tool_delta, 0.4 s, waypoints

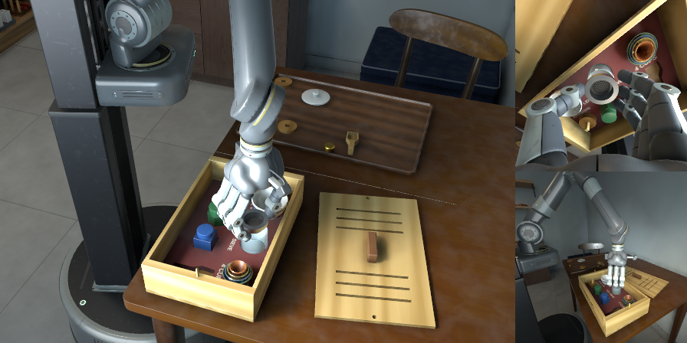R -2 831 849, -2 100 -1, -85 -2 -53, 57, tips 0 -40 176, 30 36 178, 0 40 179, -30 36 178. Base. Camera 936, 0 64 77, 100 -1 0

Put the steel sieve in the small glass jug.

R500500504500500500484t500502500i500500500m500495499r500500500 B500500500
